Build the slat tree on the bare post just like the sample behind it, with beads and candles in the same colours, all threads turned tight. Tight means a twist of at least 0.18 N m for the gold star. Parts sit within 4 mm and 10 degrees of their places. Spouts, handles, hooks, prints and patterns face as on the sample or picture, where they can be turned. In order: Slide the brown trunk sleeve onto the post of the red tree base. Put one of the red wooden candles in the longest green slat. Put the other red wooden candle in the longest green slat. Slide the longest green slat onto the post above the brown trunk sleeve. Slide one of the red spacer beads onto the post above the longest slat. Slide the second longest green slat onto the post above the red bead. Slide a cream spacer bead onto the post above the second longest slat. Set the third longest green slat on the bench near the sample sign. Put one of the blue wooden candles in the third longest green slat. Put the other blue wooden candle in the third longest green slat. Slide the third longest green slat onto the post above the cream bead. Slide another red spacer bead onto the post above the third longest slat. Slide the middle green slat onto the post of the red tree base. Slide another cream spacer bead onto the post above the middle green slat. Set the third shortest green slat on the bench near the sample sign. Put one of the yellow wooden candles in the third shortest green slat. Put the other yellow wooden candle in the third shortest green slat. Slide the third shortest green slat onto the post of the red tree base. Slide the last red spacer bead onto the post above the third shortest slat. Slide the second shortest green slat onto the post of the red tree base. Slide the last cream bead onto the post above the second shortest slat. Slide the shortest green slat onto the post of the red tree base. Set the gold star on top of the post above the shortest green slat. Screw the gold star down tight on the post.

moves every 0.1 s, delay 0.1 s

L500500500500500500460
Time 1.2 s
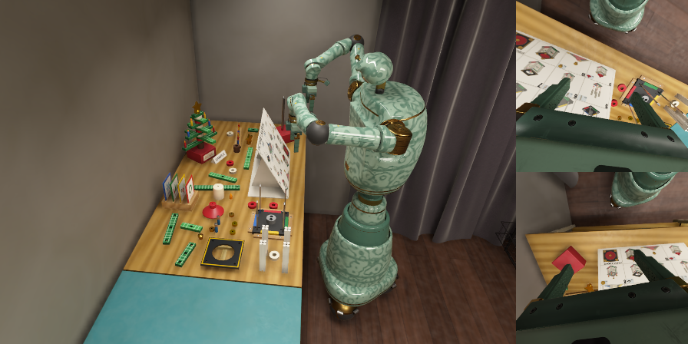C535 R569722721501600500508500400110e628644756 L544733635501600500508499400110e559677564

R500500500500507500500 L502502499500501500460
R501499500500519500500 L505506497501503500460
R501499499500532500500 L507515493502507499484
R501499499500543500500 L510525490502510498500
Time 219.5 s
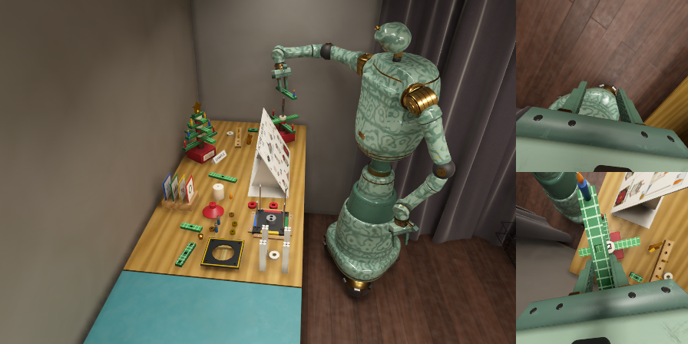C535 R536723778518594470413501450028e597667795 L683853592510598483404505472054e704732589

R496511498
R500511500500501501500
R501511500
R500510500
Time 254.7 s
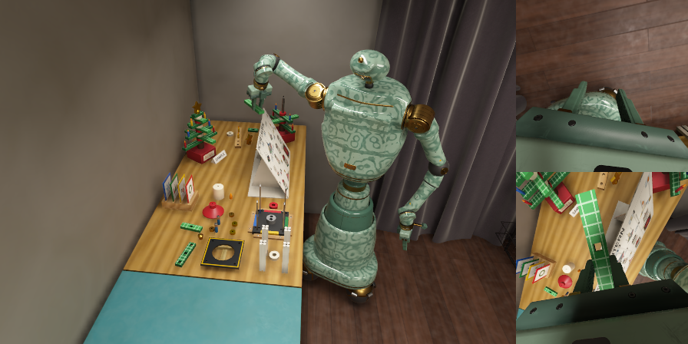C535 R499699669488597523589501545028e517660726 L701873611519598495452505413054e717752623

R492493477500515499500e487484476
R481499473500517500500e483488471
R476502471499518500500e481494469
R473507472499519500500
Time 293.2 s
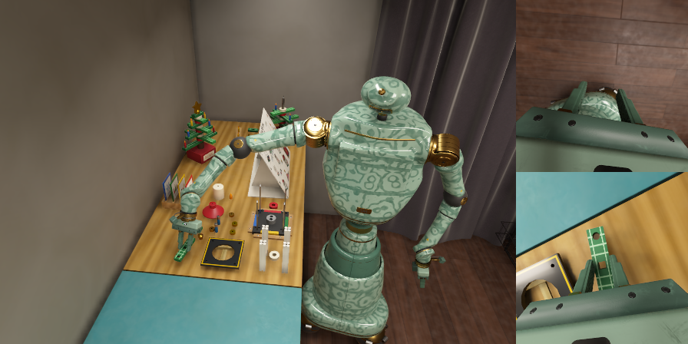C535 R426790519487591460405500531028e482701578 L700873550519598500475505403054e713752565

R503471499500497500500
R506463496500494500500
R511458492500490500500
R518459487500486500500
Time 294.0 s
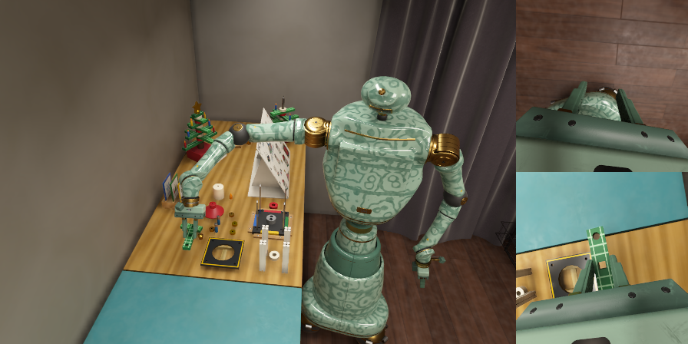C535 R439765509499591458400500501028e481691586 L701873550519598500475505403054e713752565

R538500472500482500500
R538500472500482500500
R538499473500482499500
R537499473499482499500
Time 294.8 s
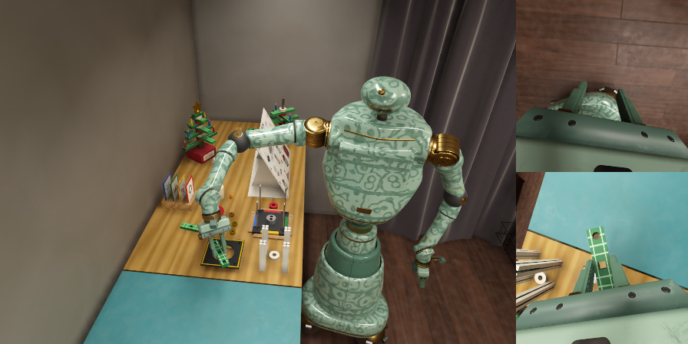C535 R470765487521591463413500450028e481692571 L701873550519598500475505403054e713752565

R525499483500489500500
R520500486500491500500
R515501489500494500500
R510502493500496500500
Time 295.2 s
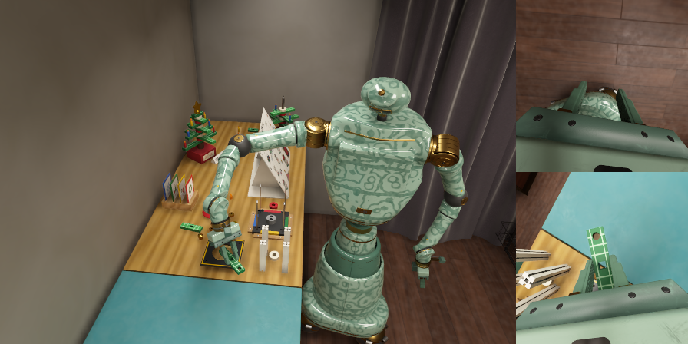C535 R480765480526591467422500437028e483693564 L701873550519598500475505403054e713752565

R505501497
hold
hold
B497499497
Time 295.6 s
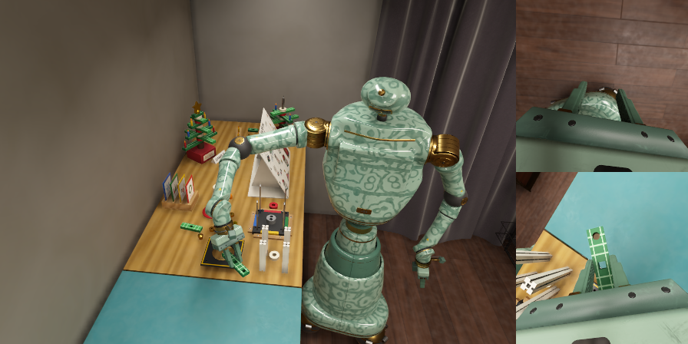C535 R482766478527591468424500436028e483693563 L701873550519598500475505403054e713752565

B488496487
B475493474
B462490462
B453487454
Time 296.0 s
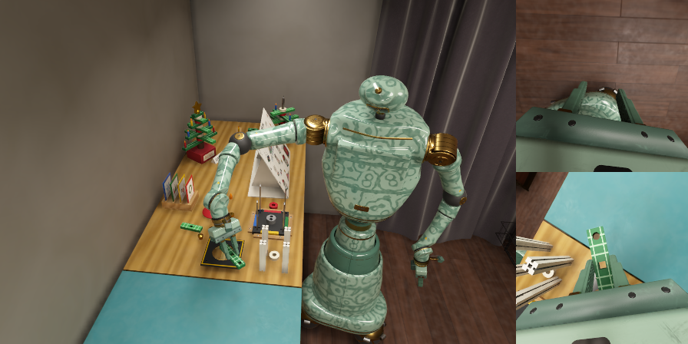C535 R476766497525591466419500441028e482693582 L698873555519598499468505405054e712752569

B449486449
B449487449
B453488453
B462489462
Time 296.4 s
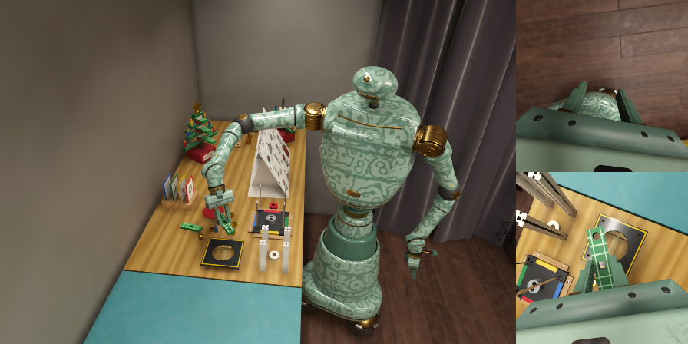C535 R466766542520591462412500453028e486693625 L695873566519598496455505411054e711752578

B473492473
B486496486
B493497492
B491494489
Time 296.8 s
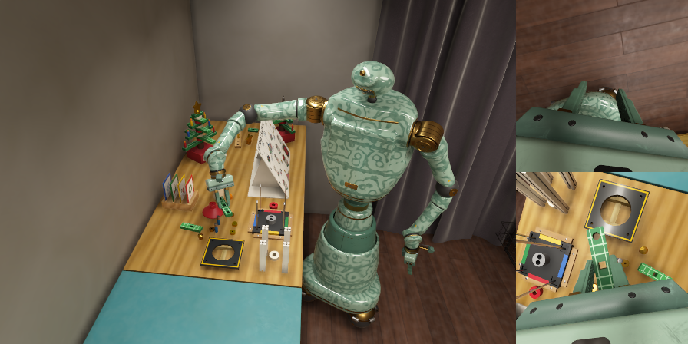C535 R465766559517591462409500458028e488693640 L694873570518598495450505414054e710752581

B481489479
B472484469
B465480461
B461477457
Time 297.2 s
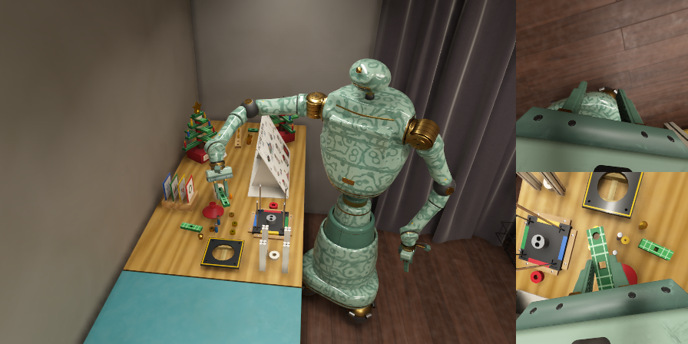C535 R461766585514591460406500466028e491693664 L690873577518598493443505418054e707752586

B459476456
B460478457
B464480460
B470483467
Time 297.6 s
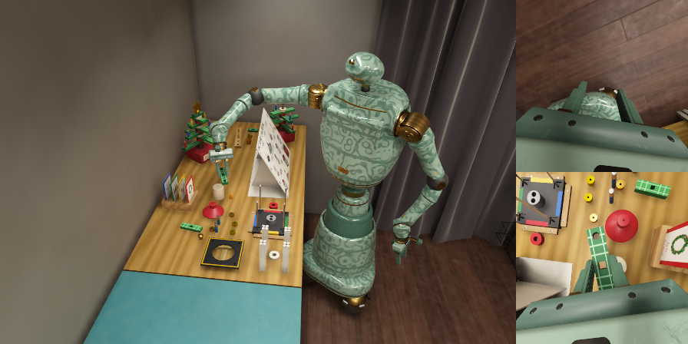C535 R459766626509591459402500478028e499693700 L686873588517598491433505426054e704752595

B478487476
B488492486
B495496493
B495495493
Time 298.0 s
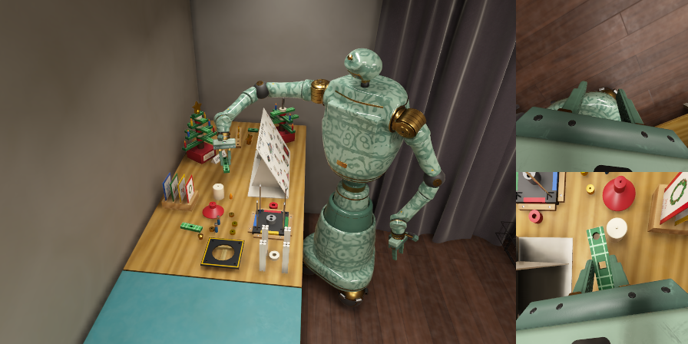C535 R459766641507591458401500483028e503693714 L684873592516598490429505430054e702752599

B489489485
B482481476
B477476468
B473472463
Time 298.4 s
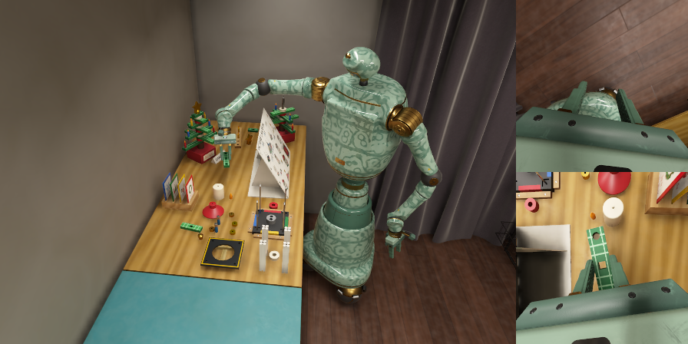C535 R459766662504591458401500490028e507693731 L680873599516598489425505434054e699752604

B471470460
B470469459
B471471460
B473473464
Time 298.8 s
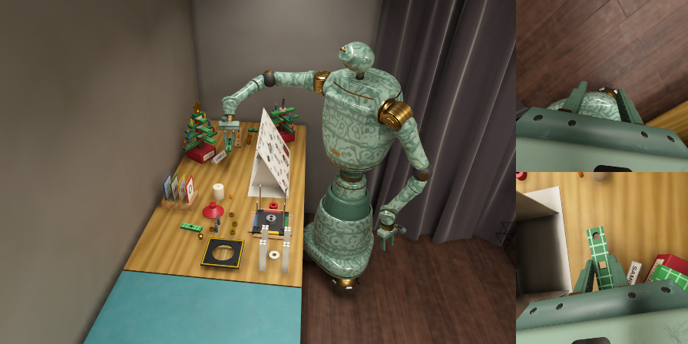C535 R461766700499591458400500502028e518693763 L673873611514598487418505444054e692752614

B477477469
B483482476
B489488485
B495495494
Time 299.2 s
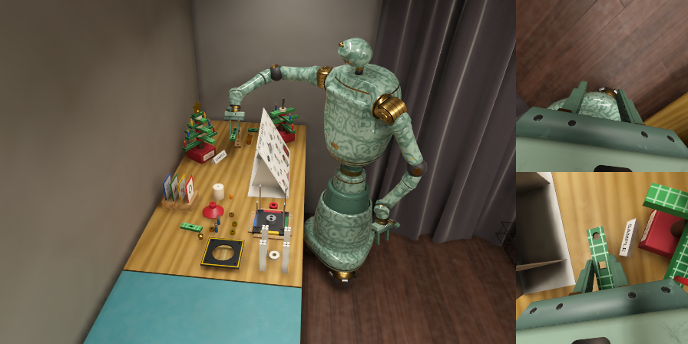C535 R465766724496591458400500509028e526693782 L670873619513598486414505450054e689752621

R500500498
hold
hold
hold
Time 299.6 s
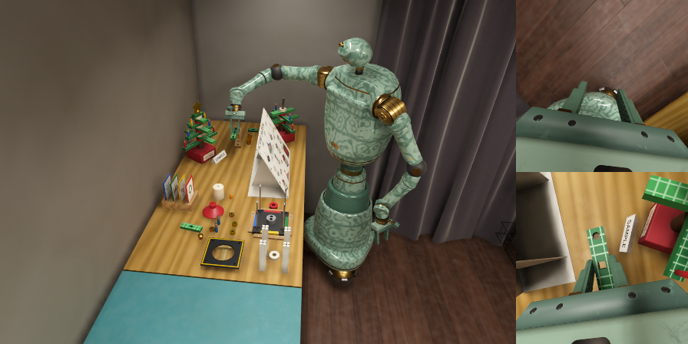C535 R465766723496591458400500509028e526693782 L670873619513598486414505450054e689752621

R501502496500499500500
R501506489500497500500
R501515482500496500500
R501523479500495500500
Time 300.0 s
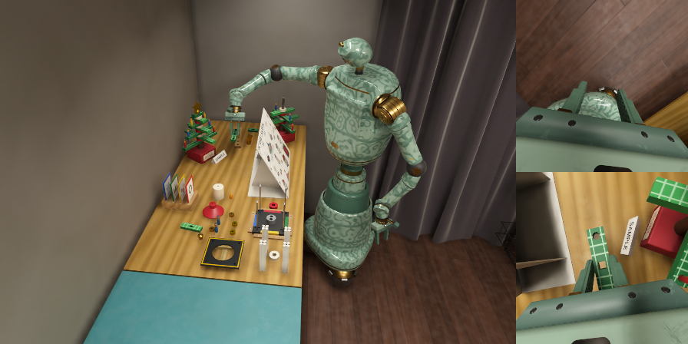C535 R466769719498591458400500505028e524695779 L670873619513598486414505450054e689752621

R501533481
R501538485500498500500
R500537491
R500531496
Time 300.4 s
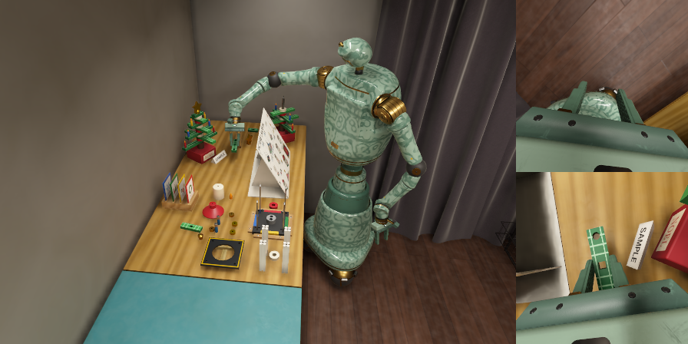C535 R466784713500591458400501501028e522703770 L670873619513598486414505450054e689752621

R500522499
R500515500500500501500
R500507500
hold
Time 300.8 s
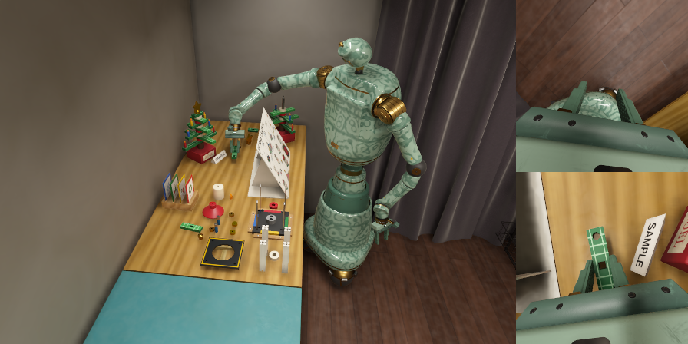C535 R466791713500591458400500501028e522708768 L670873619513598486414505450054e689752621

hold
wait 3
R500506500
R500513500
R501515500
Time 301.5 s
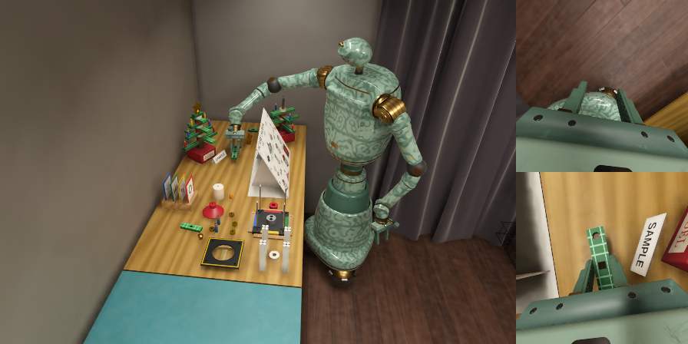C535 R466793713500591458400500501028e522709766 L670873619513598486414505450054e689752621

R501513500
R500510500
R500508500
R500505500
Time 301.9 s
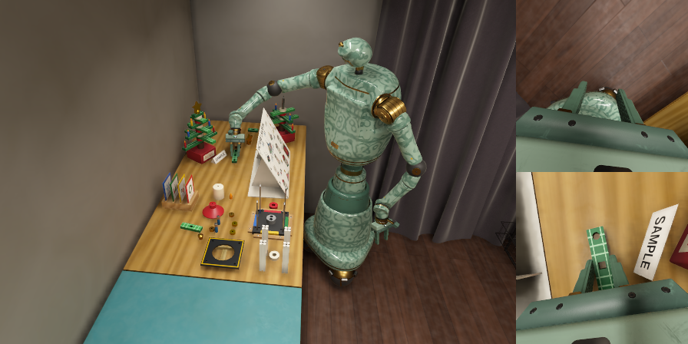C535 R466798713500591458400500501028e522712764 L670873619513598486414505450054e689752621

hold
hold
R500502501
R500500501500500500512
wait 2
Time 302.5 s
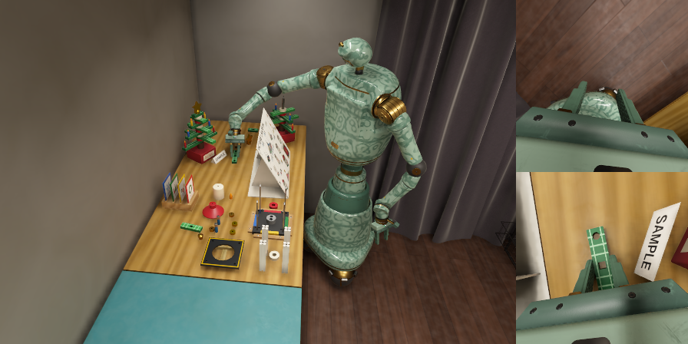C535 R466798713500591458400500501028e522712764 L670873619513598486414505450054e689752621

hold
hold
hold
hold
hold
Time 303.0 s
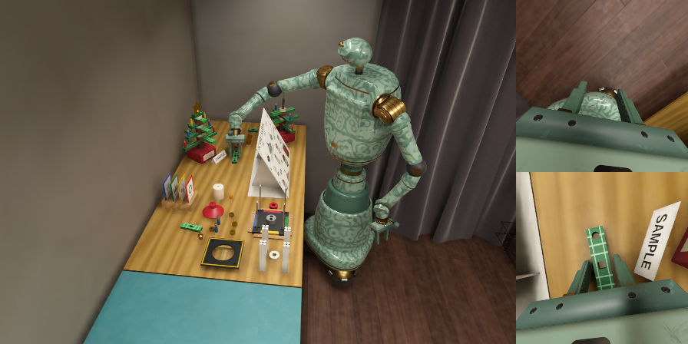C535 R466798713500591458400500501040e522712764 L670873619513598486414505450054e689752621

R501498500
R501493501
R500485503
R500473506
R501465509
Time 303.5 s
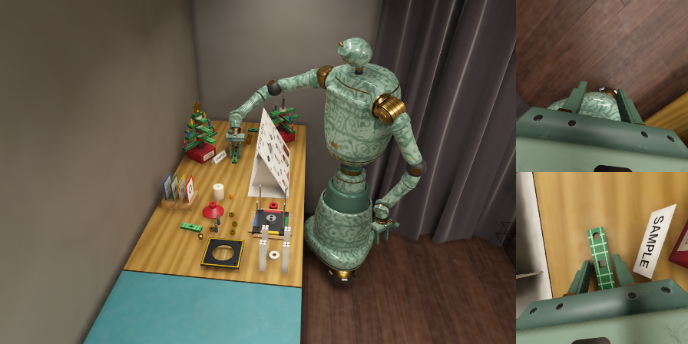C535 R466794714500591458400500501040e522708768 L670873619513598486414505450054e689752621

R501463516
R502468523500500500488
R503476533
R503483540499501500500
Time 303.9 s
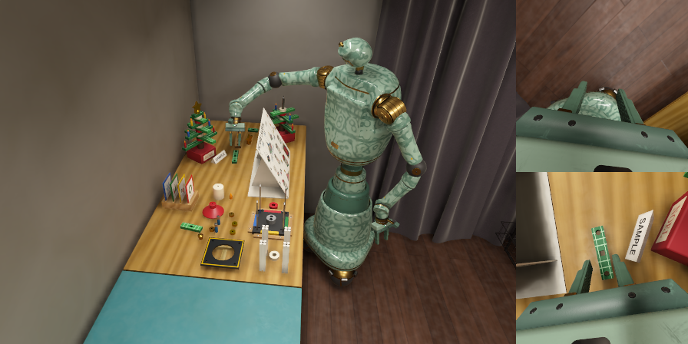C535 R466780721499591458400500502028e525700779 L670873619513598486414505450054e689752621

R502489543499505500500
R502493543499510500500
R502496545499513499500
R502498547499515499500
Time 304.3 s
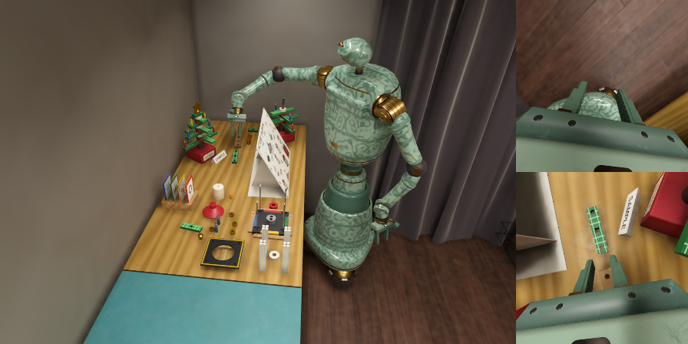C535 R467776740495590457401500512028e532697790 L670873619513598486414505450054e689752621

R501499544500514500500
R501501538500512500500
R501502532499509500500
R501505527500507500500
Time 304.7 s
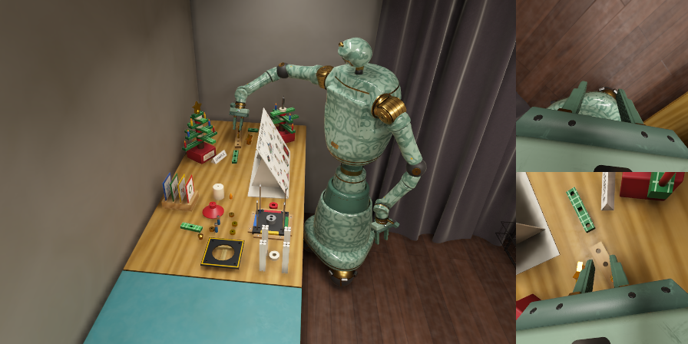C535 R467776757487590458405500531028e538695798 L670873619513598486414505450054e689752621

R501506520500504500500
R501506512
R500504506
hold
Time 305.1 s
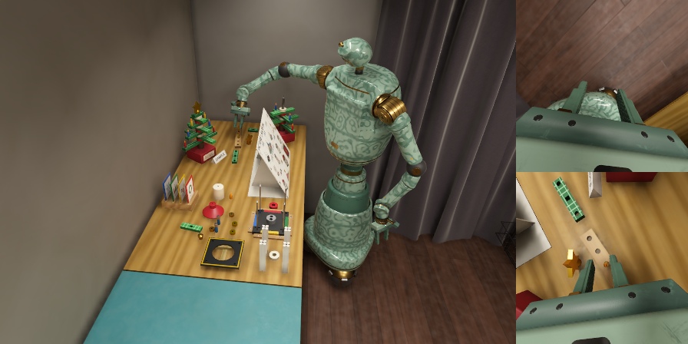C535 R468778765485590458406500535028e539696798 L670873619513598486414505450054e689752621

hold
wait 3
R500505501500501500500
R501512503
R501518502
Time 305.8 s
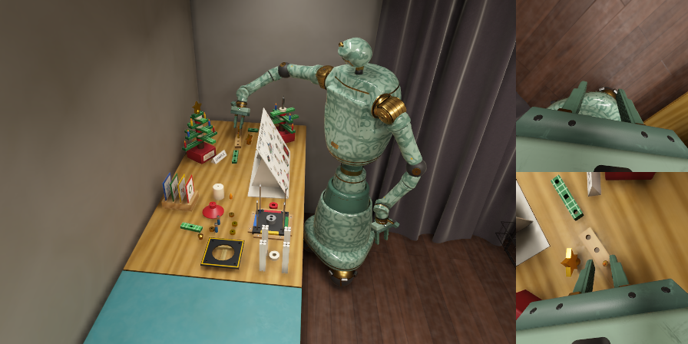C535 R467779765485590459406500535028e539696798 L670873619513598486414505450054e689752621

R500521501
R500522500e493508491
R500521500
R499517500
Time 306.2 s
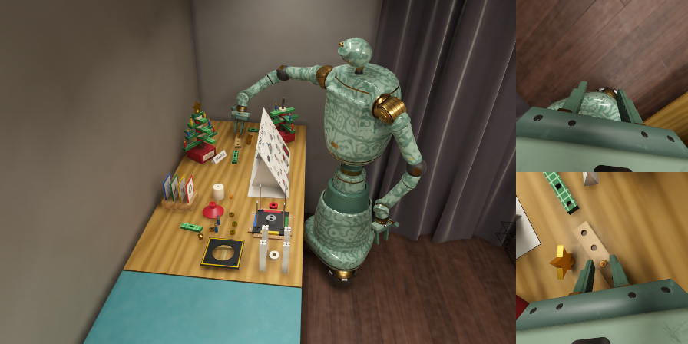C535 R468789766485590459407501536028e536701794 L670873619513598486414505450054e689752621

R500513500
R500506500
hold
R501500500
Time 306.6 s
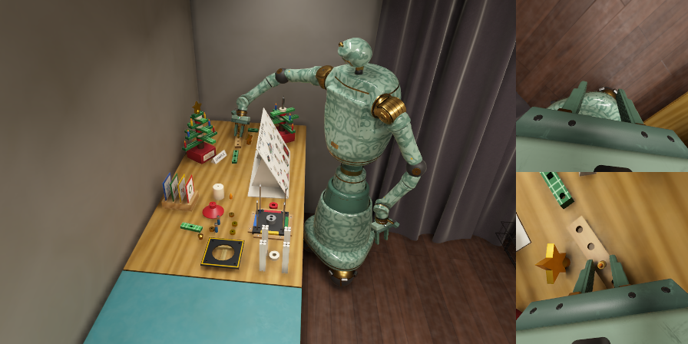C535 R468793766485590459407500536028e535703793 L670873619513598486414505450054e690752621

R501500500501500501472
hold
R500499500500500500500
hold
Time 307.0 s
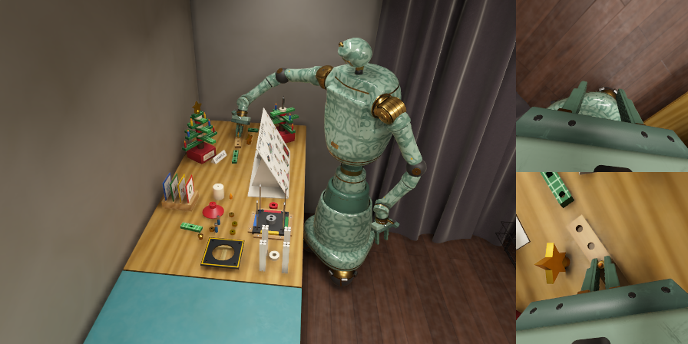C535 R468793766484590459407499536010e536702793 L670873619513598486414505450054e690752621

hold
hold
R500492500
R500483500
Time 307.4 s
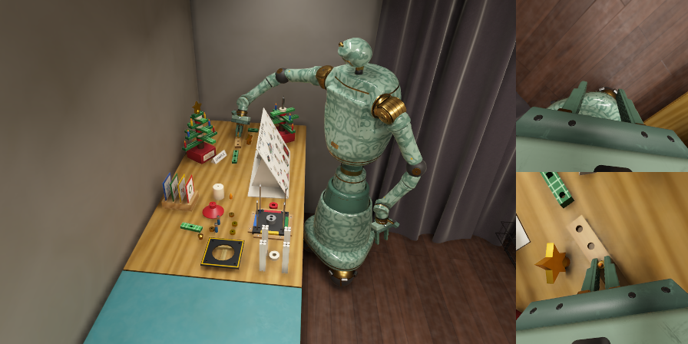C535 R468792766484590459407500536010e536702793 L670873619513598486414505450054e690752621

R500474498
R500470493500499500500
R500473481500497500500
R499480469500495500500
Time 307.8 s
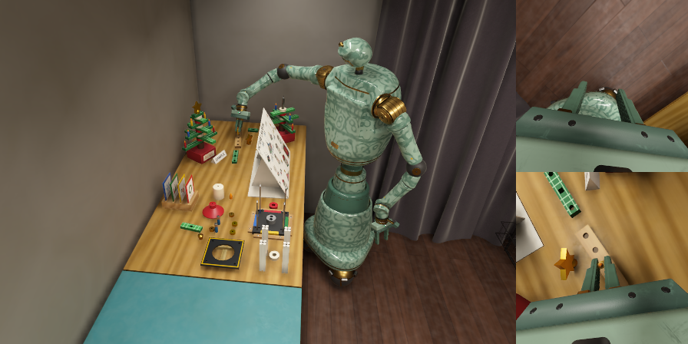C535 R468781762485590459406499534010e538696797 L670873619513598486414505450054e689752621

R498488457500492500500
R498494450500490499500
R499498447500489500500
R499499447499488500500
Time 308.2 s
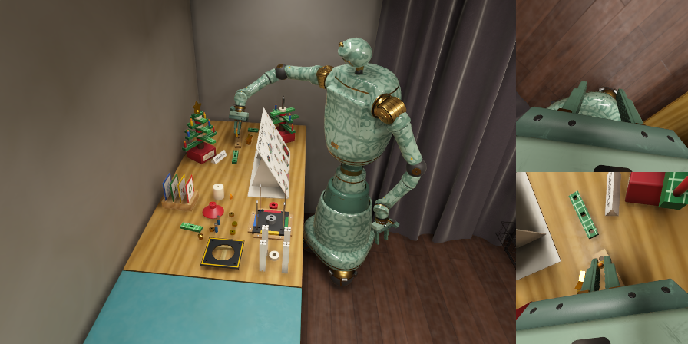C535 R467778742491590458402500521010e532697791 L670873619513598486414505450054e689752621

R499500447499488500500
R498502447500489500500e479504468
R498506448500491500500
R498511453500493501500
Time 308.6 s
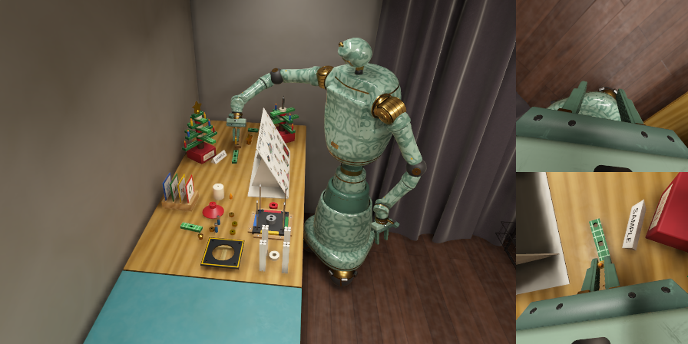C535 R466779720498590456400500505010e524700777 L670873619513598486414505450054e690752621

R499517463
R499520474500499500500
R499519485
R500515494
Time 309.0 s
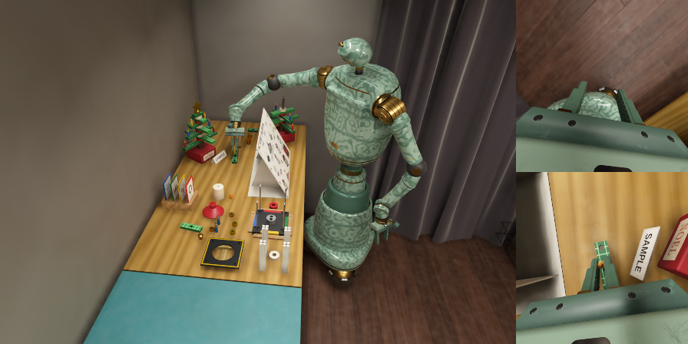C535 R466787708500590456400500501010e521705767 L670873619513598486414505450054e690752621

R500508499
hold
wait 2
R500499500
hold
